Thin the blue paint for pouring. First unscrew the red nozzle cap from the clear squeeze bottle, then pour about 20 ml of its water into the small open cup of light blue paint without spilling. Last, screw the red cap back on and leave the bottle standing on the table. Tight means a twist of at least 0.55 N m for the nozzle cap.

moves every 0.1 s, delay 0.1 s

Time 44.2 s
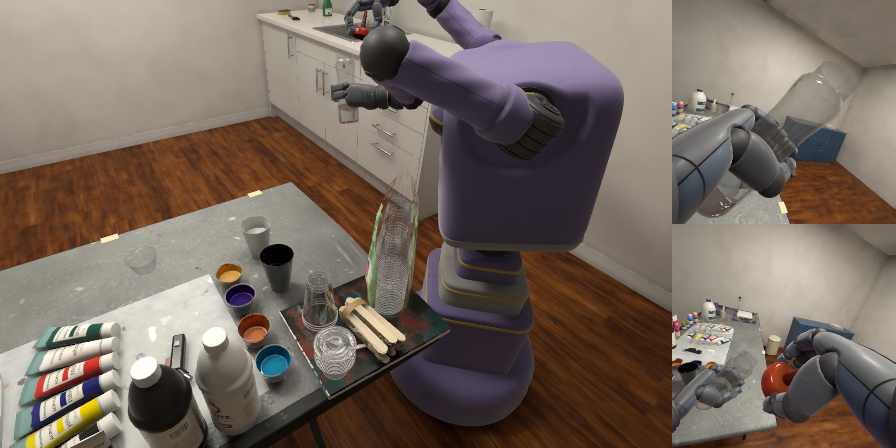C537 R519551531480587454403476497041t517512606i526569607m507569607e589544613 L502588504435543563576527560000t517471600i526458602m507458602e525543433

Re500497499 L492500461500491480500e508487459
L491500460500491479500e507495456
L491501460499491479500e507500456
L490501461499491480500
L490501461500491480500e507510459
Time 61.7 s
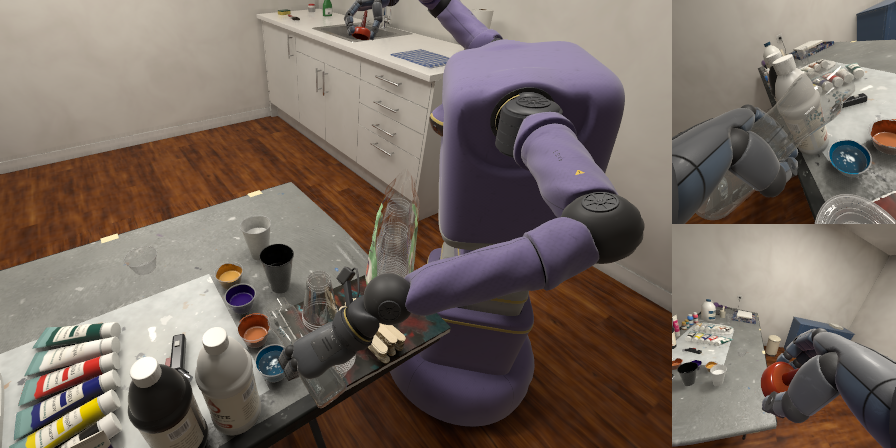C537 R519551531481587454403476497040t518512606i526568607m507568607e590544613 L488639339477595523581506558000t519472601i526460602m507460602e588576347

L493478536502497500500e497503500
L492480539502497499500e492502501
L491480540503498499500
L491480540503498500500
L491479540503497500500
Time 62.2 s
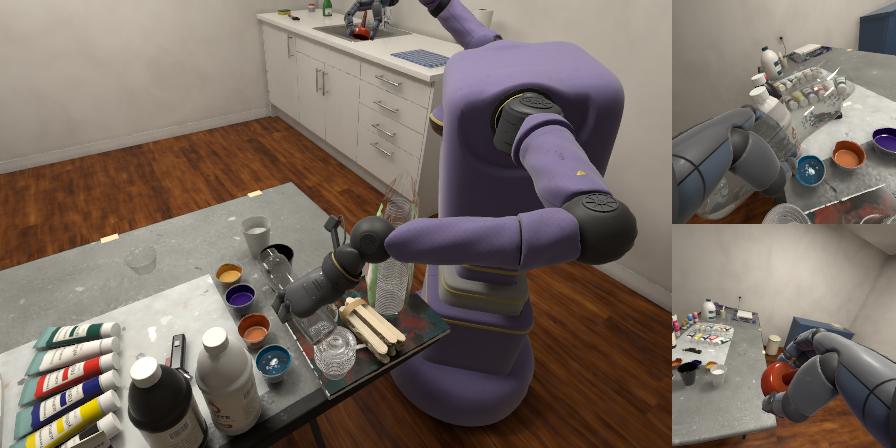C537 R519551531481587454403476497040t518512606i526568607m507568607e590544613 L483629359476594526578503562000t519472601i526460602m507460602e587576347

L492480539503497499500
L492480539502497499500
L491480539502497500500
L492480540503498500500
L493481539503498499500
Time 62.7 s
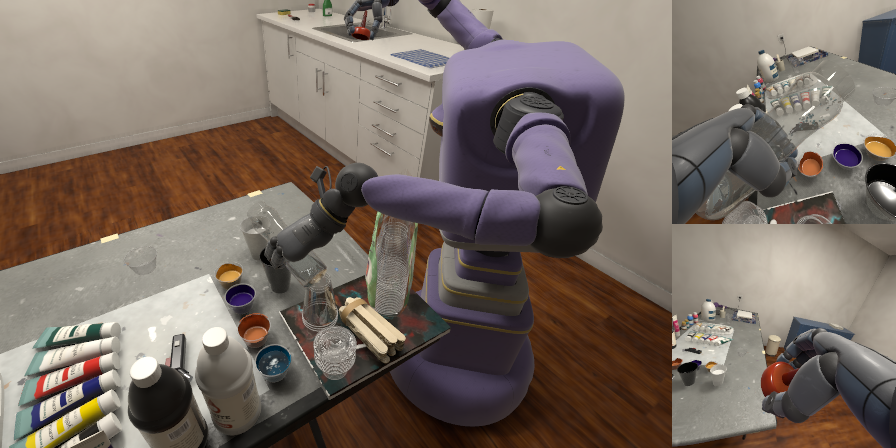C537 R519551531481587454403476497040t518512606i526568607m507568607e590544613 L478619381475593529574499567000t519472601i526460602m507460602e576575349

Rt502551476m500478494 L496481540503497499500
L498481542503496500500
L502482542504496499500
L506483543504496499500e473490512
L509484543504495499500
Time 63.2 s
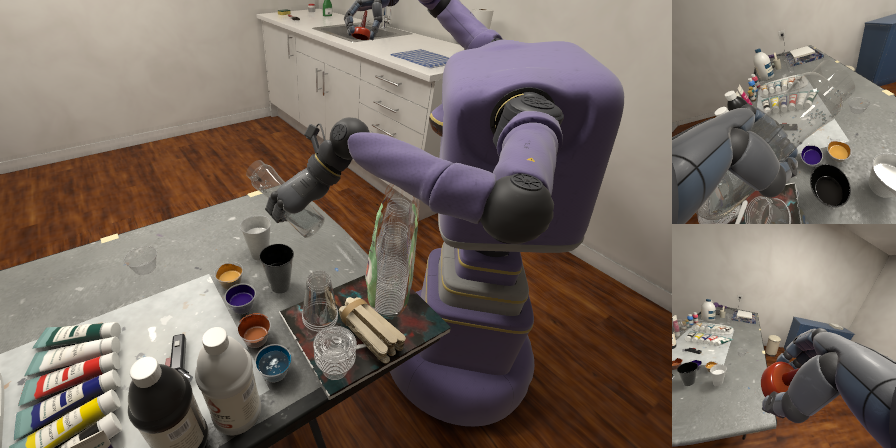C537 R519551531481587454403476497040t518512606i526568607m507568607e590544613 L477610403475591533570493571000t519472601i526460602m507460602e563573354

L511483545505495499500
L512485546505495499500
L512485545505495499500
L512484545505495499500
L513484545505494499500
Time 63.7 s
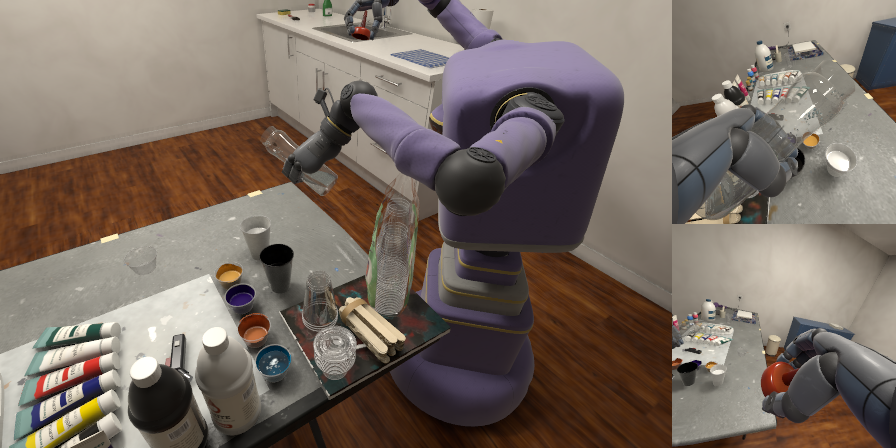C537 R519551531481587454403476497040t518512606i526568607m507568607e590544613 L482602428473588538562486577000t519472601i526460602m507460602e549568362

L513485546505494499500
L512485545505495499500e472486533
L512485544505496500500e475485534
L513486544504498503500
L513489544503500506500
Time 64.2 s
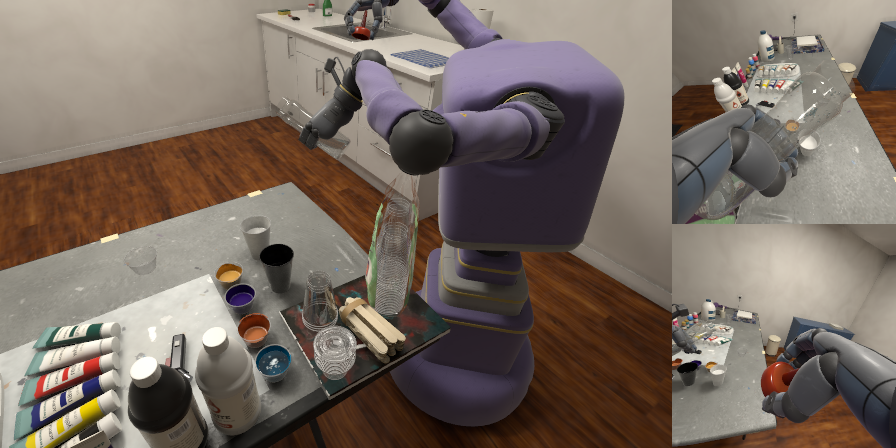C537 R519551531481587454403476497040t518512606i526568607m507568607e590543613 L489594452469585543554479581000t519472601i526460602m507460602e534561379

L512489544503502510500
L513491543502505515500
L513494543502507518500
L513495542501509520500e489491537
L513496542500510522500e494477540
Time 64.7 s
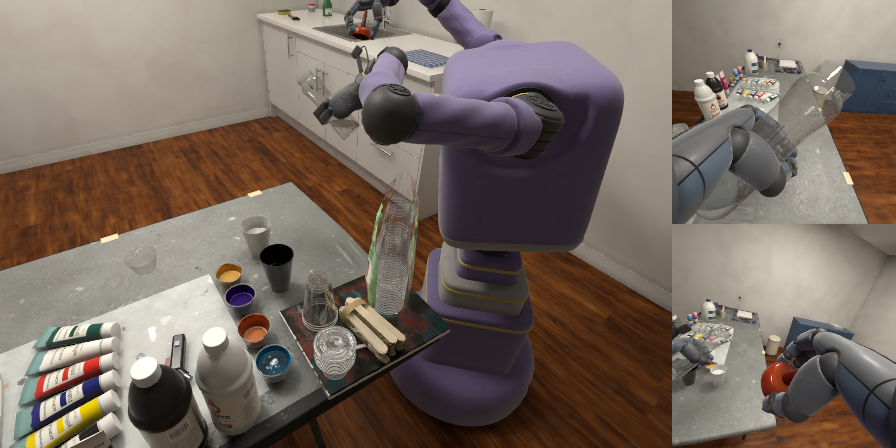C537 R519551531481587454403476497040t518512606i526568607m507568607e590543613 L495590477453573550565491576000t519472601i526460602m507460602e524558398

L513495542500510523500e498469543
Rt501551476 L513496542501510522500e503467550
L512497542501510521500e508469556
L511496541500509522500e509477556
L511496539500509522500
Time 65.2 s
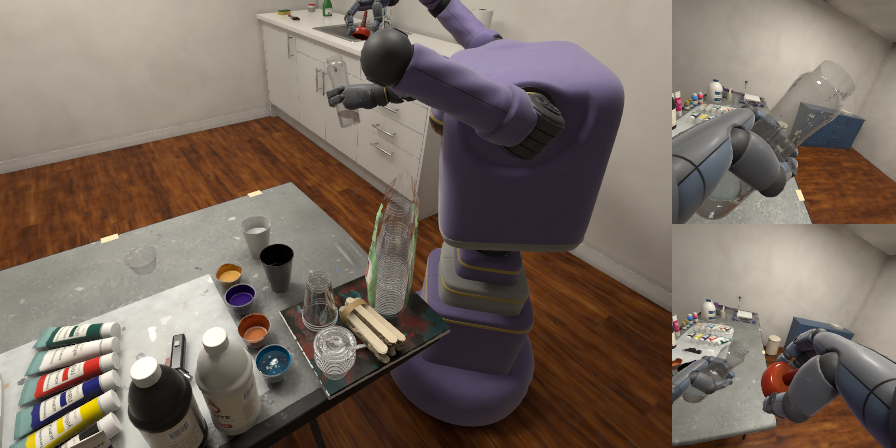C537 R519551531481587454403476497041t517512606i526568607m507569607e590543613 L501588500437548561576521562000t519472601i526460602m507460602e524542423

L510496537500509520500
L509498531500507517500
R501499498 L508498525500506514500e502510526
R501501497 L506497517500504510500e500511516
R500504496 L503497510500503506500
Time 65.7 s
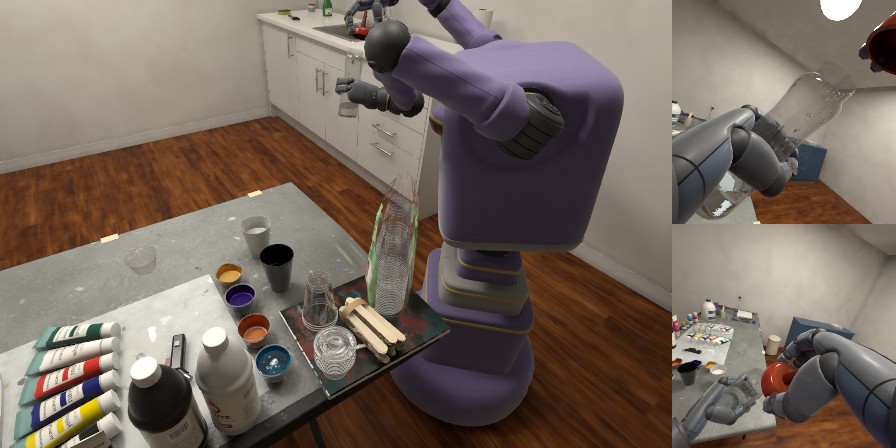C537 R519551531480587454403476497041t517512606i526568607m507569607e590544613 L505586519434526570573545551000t519472601i526460602m507460602e527543446

R499507494 L502498504
R499509493
R500508494
R500505495
R500502497
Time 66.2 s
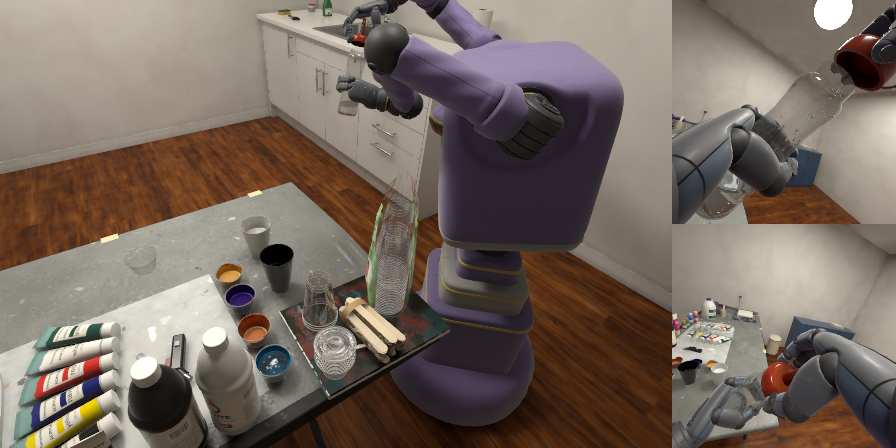C537 R519556529481587454403476497041t517512606i526568607m507569607e588544613 L505586521434524572572548550000t519472601i526460602m507460602e527544449

hold
hold
hold
hold
hold
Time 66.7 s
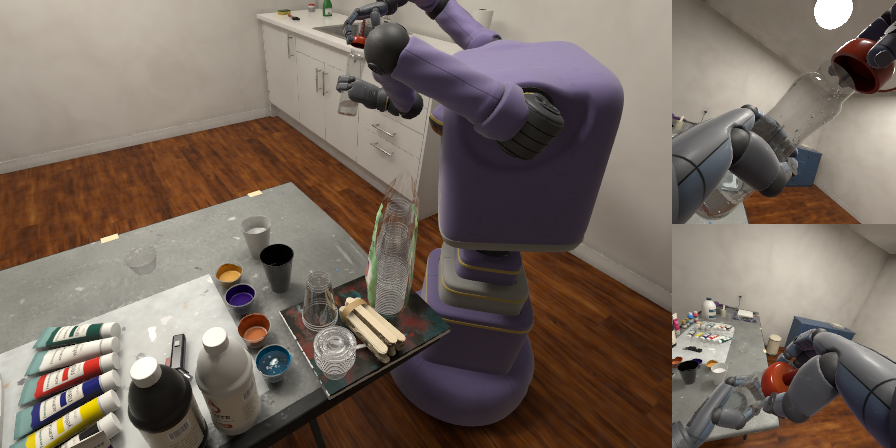C537 R518556529481587454403476497041t517512606i526568607m507569607e588545613 L505586521434524572572548550000t519472601i526460602m507460602e527544449

R501498497 L501499497
hold
hold
L501499499
hold
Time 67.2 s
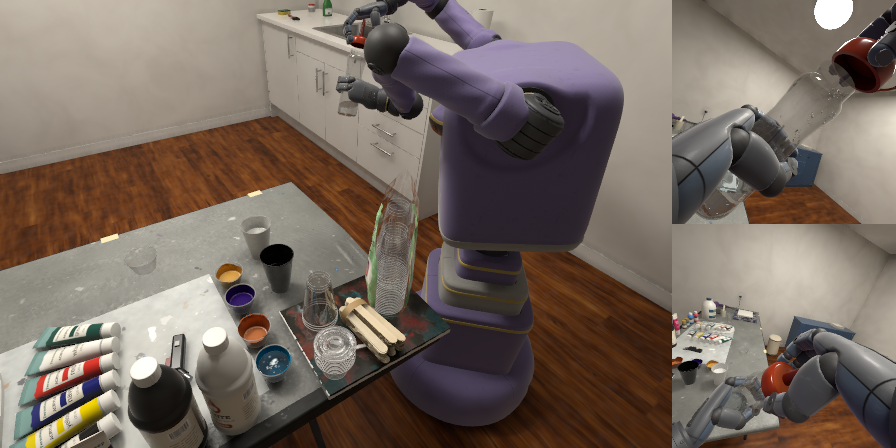C537 R518556528480587454403476497041t517512606i526568607m507569607e588544612 L505586520434524571572548550000t519472601i526460602m507460602e527544448

R501499498
R501499496
R501499494
R501499494
R501499494
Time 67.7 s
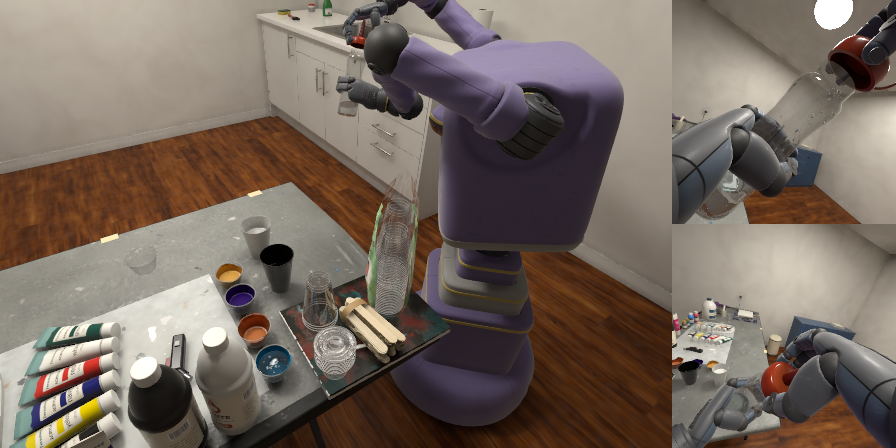C537 R518556527481587454403476497041t517512606i526568607m507569607e587544612 L505586520434524571572548550000t519472601i526460602m507460602e527544448

hold
R501498497
hold
hold
R499499499501498496500
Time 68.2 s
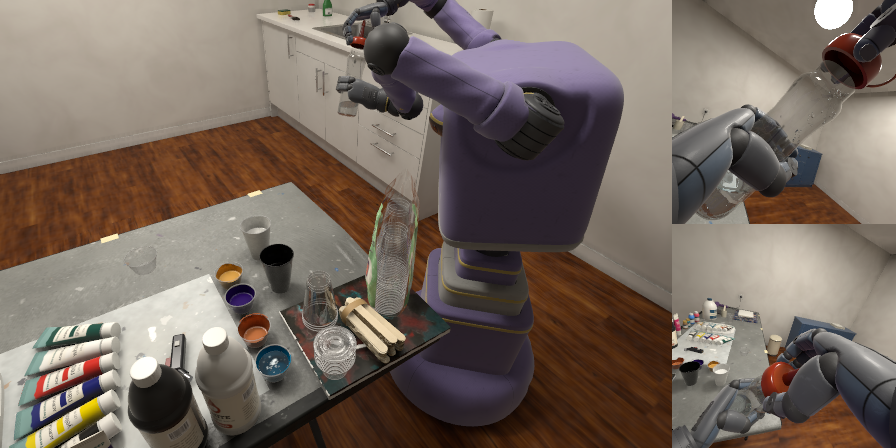C537 R518556526481587454403476497041t517512606i526568607m507569607e586543611 L505586520434524571572548550000t519472601i526460602m507460602e527544448

R496500499502496493500
R495501498502496492500
R496501497501496493500
R498501497501497495500
R500502496501499497500
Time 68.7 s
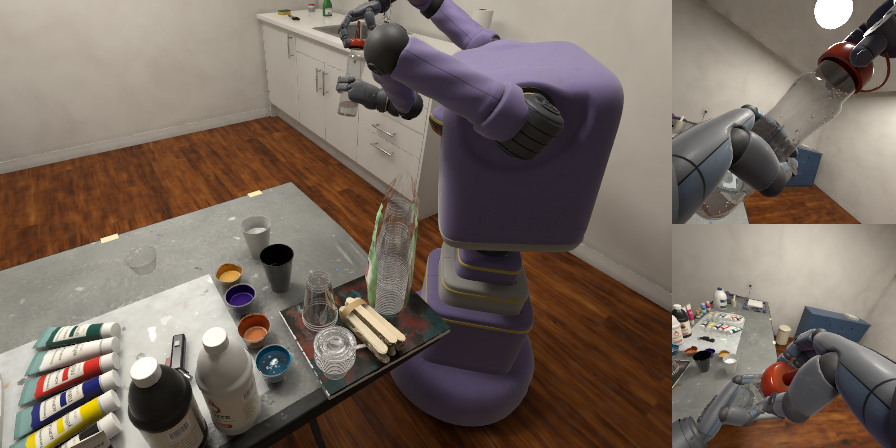C537 R516557525494589455401488490041t517512606i526568607m507569607e583543609 L505586520434524571572548550000t519472601i526460602m507460602e527544448

R502502497500500499500
R504502498
R506501499
R506500499500501502500
R506499499499503506500
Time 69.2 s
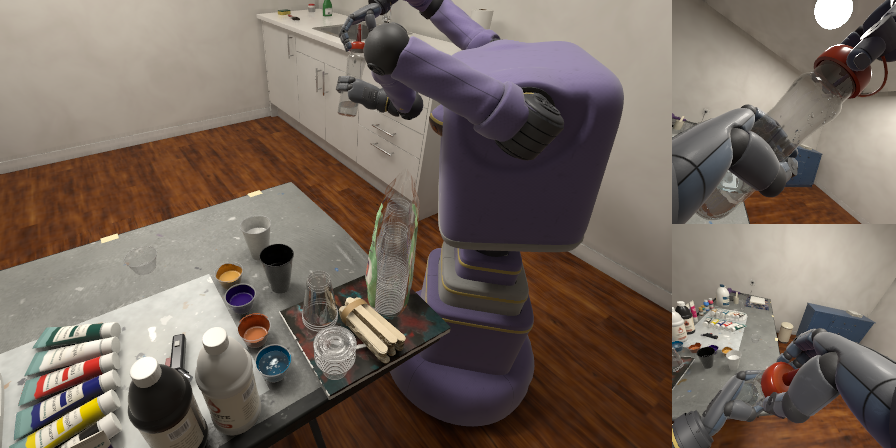C537 R517558525496589455401490489041t517512606i526568607m507569607e582544609 L505586520434524571572548550000t519472601i526460602m507460602e527544448

R505500499499504509500e509498505
R503501498499504509500e506500504
R502501497499504508500
R499502497 L500499499500499500500
R498502497500500500500
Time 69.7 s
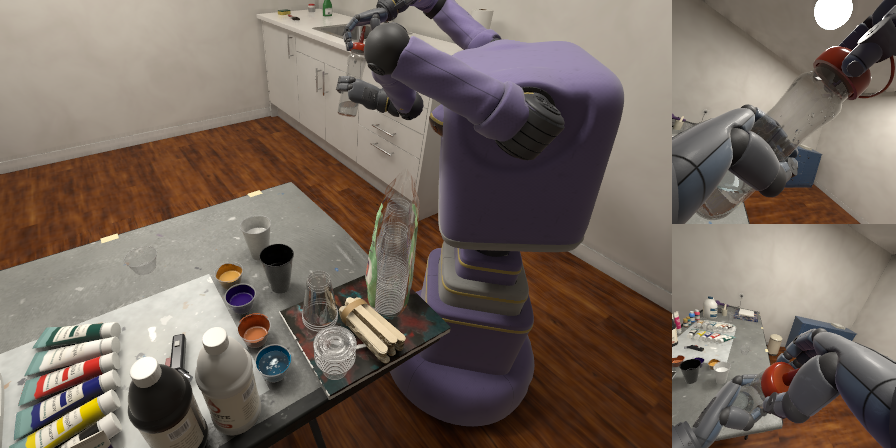C537 R518559524480587454403475497041t517512606i526568607m507569607e585544611 L505586520434524571572548550000t519472601i526460602m507460602e527544448

R499502497
R500501497
hold
hold
R500498499498506497500
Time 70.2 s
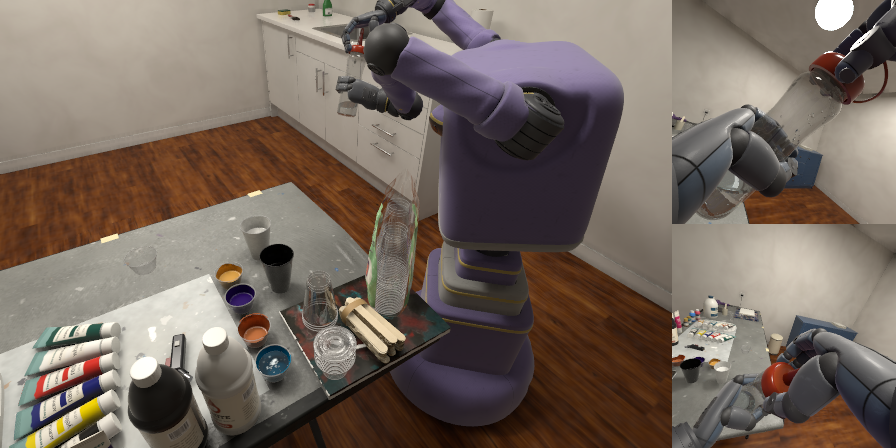C537 R517561524481587454403477496041t517512606i526568607m507569607e584544610 L505586520434523571571548551000t519472601i526461602m507461602e527544449

R500499499497514493500
R501499498495524488500e494481485
R501499498493533484500
R501499498492538481500
R501499499492540479500
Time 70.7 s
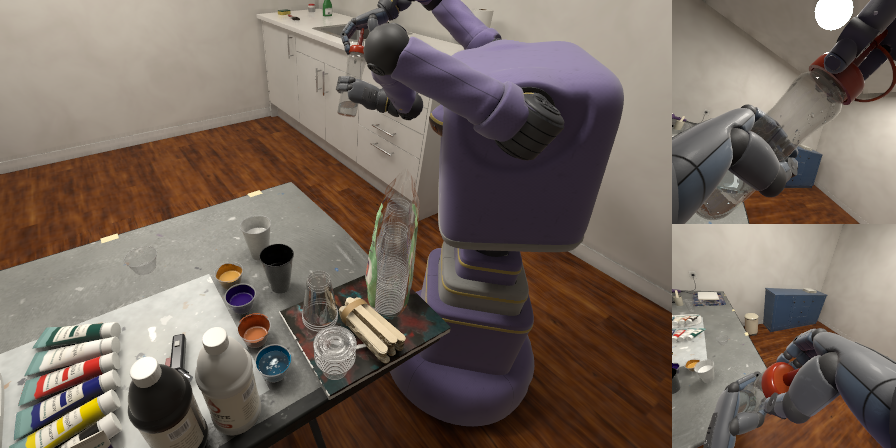C537 R517561524481587454407499537041t516512606i526569607m507569607e582537604 L505586520434523571572548551000t519472601i526461602m507461602e527544449

R501499499492541478500e486477467
R501499499492542478500
R502499499492542479500
R502500499491541479500t504551476i500463480
R502499499491541478500e487494472
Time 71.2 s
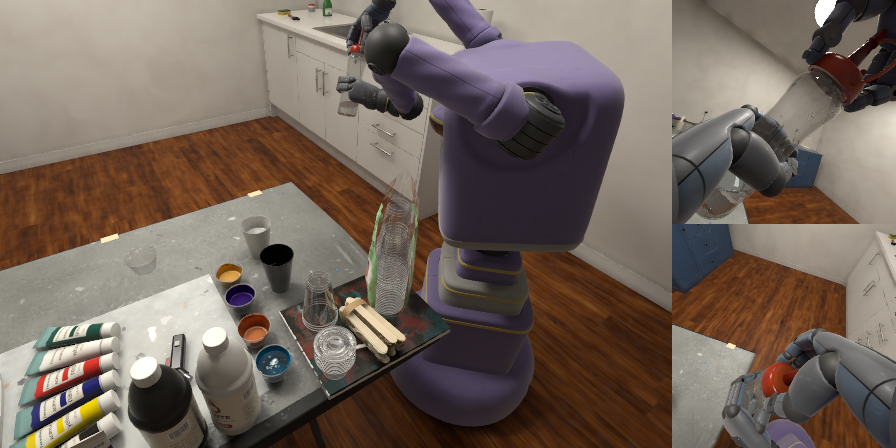C537 R517561524481587454466538586041t516512606i526569607m507569607e574526588 L506586520434523571572548551000t519472601i526461601m507461602e527544449

R502499499491541478500
R502499498491541479500
R502499498491541479500
R502499499491540479500
R502499499491540479500e489508491
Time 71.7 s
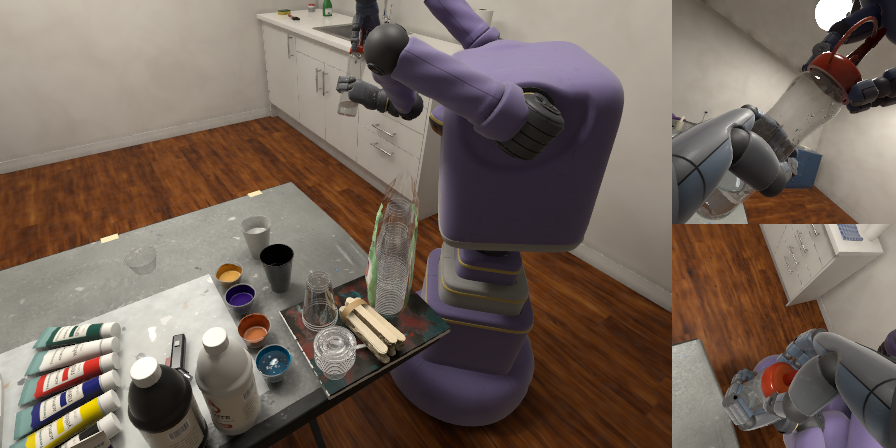C537 R517561524480587455551548571041t516512606i526568607m507569607e567526576 L505586520434523571571548551000t519472601i526461601m507461602e527544449

R502499498490541478500
R502499498490541478500
R501500499491541479500
R501500499491541479500e499510513
R502499498490539480500
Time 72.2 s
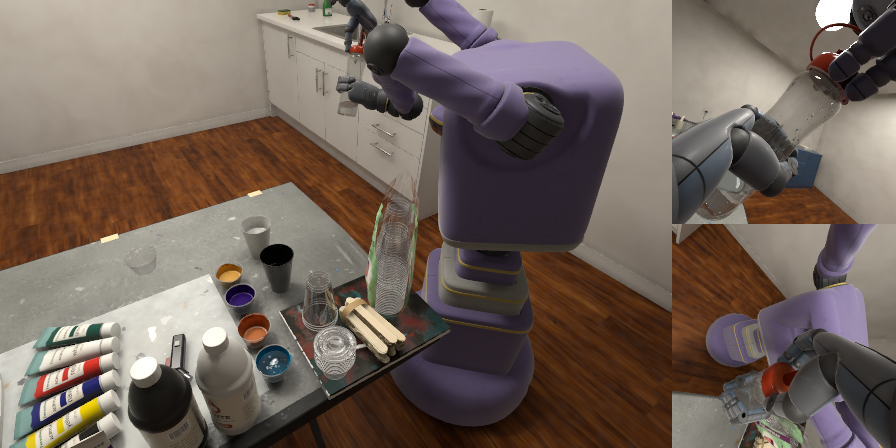C537 R517561524481587455597523503041t517512606i526568607m507568607e563531576 L505586520434523572572548551000t519472601i526461601m507461602e527544448

R502499498491536481500
R502499498493527485500
R501499498496518491500
R501499498498509496500
hold
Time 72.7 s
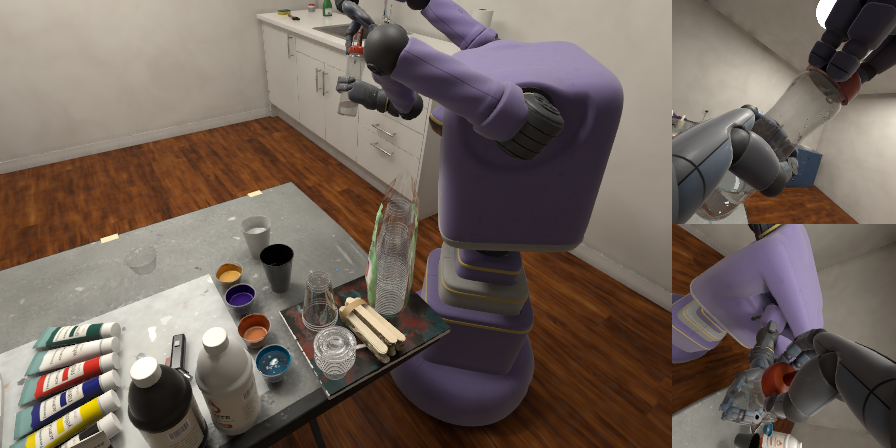C537 R517561524481587455588495453041t517512606i526568607m507568607e566534585 L505586520434523571572547551000t519472601i526461601m507461602e527544448

R501499498499500500500
hold
hold
hold
hold
